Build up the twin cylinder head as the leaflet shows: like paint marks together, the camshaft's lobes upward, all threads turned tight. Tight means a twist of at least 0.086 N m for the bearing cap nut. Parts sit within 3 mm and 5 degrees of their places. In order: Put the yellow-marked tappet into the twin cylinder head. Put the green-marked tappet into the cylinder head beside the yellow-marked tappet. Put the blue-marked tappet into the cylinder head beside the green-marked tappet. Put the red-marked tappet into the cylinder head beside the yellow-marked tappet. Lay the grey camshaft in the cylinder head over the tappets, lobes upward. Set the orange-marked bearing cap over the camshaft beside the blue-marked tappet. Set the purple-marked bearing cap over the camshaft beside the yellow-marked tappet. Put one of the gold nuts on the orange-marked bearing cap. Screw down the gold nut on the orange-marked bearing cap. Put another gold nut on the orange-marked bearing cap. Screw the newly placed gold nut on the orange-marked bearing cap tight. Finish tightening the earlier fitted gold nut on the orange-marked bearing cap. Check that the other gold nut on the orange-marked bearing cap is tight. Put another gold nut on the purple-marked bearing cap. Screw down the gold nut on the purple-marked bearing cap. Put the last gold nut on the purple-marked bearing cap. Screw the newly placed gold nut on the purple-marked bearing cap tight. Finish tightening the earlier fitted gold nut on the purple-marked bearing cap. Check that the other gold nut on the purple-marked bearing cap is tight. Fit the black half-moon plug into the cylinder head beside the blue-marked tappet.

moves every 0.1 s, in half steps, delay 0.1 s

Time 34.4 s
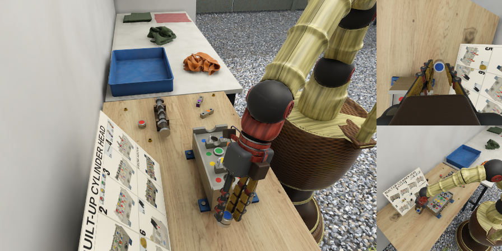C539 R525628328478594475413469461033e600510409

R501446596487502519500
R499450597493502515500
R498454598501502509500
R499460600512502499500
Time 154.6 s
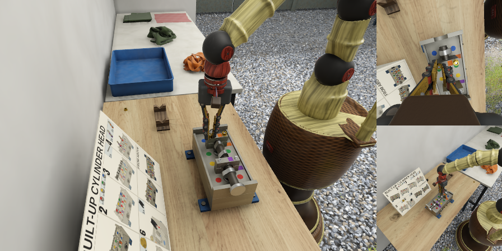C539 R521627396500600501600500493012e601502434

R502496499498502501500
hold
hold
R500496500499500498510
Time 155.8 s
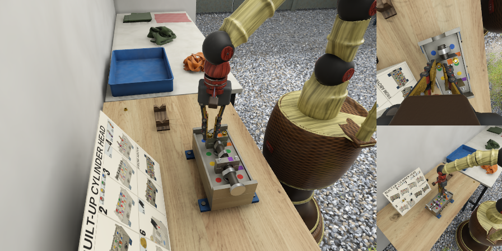C539 R521627395500600500599500489021e601502433

hold
R501492502500480500500
R501484502500446500500
R501478502500416500500
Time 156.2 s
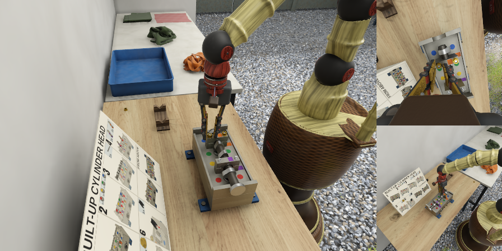C539 R521627395500600500600500494021e601501434

R504476502500402500500
R507480502500396500500
R511486505500394500500
R513494508500394500500
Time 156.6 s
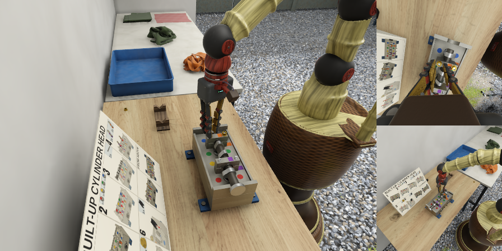C539 R521623395500600500581500558021e603500434

R515496507500394500500
R515498507500394500500
R514496505500394500500
R515496507500394500500
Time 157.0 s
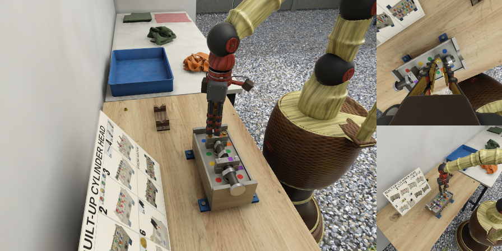C539 R524622396500600500517500599021e605499435

R515496507500394500500
R516498505500394500500
R516496505500394500500
R515496507500394500500
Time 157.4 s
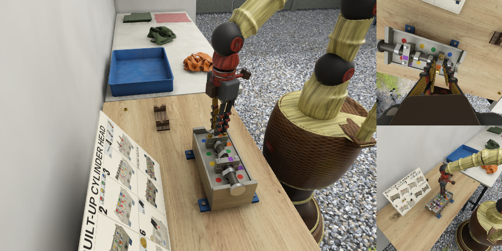C539 R527622397500600500443500582021e607499436

R515496507500394500500
R515498507500394500500
R515496507500394500500
R515496507500394500500
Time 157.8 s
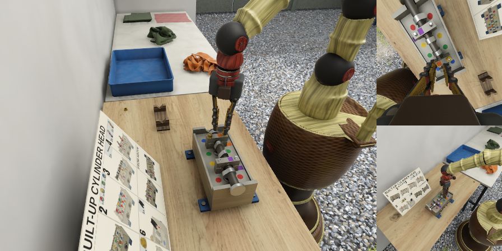C539 R530622398500600500402500518021e609498437

R514498505500394500500
R511504505500394500500
R508512504500394500500
R505516504500400500500
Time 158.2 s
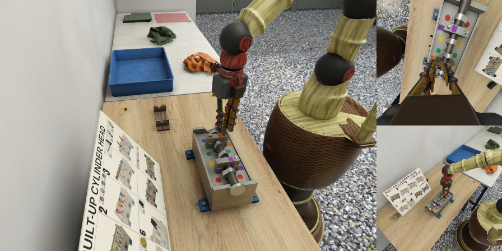C539 R532623398500600500418500443021e611498438

R501516502498410501500
R501510502498436501500
R502502503500470500500
hold
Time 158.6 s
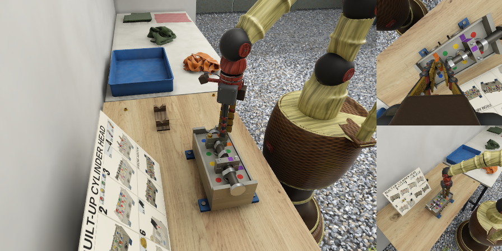C539 R532627398501600500467500406021e609498437

hold
R501498502498500501500
hold
hold
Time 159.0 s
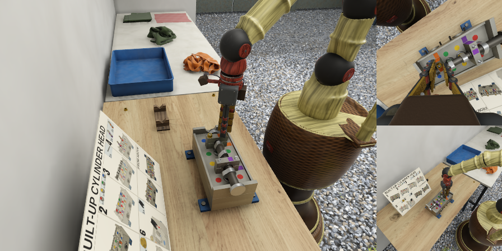C539 R532627398500600500471500404021e609498437

hold
R500496503500498500500
R500496503501496502479
hold
R503496500500498500500
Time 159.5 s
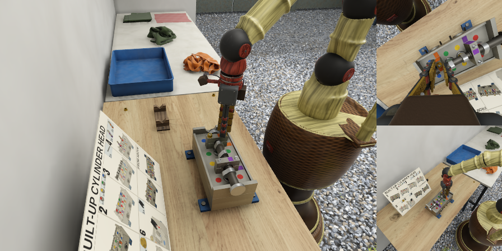C539 R532627398500600500472500404021e609498437

hold
hold
hold
hold
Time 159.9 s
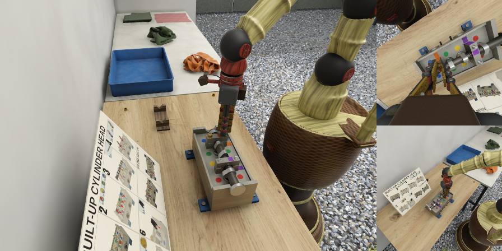C539 R532627398500600500473500404012e609498437

hold
R501496502500508500500
R501496504500540500500
R501496504500574500500
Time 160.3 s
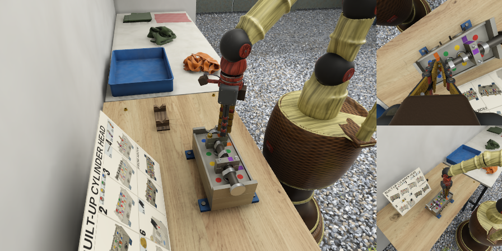C539 R532627398500600500467500405012e609498437

R501496504500598500500
R504496505500608500500
R504496505500612500500
R504496505500614500500
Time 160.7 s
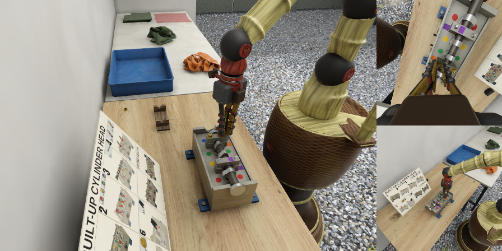C539 R533627399500600500413500450012e609498437

R504496502500614500500
R504496502500614500500
R504496502500612500500
R504496502498612501500
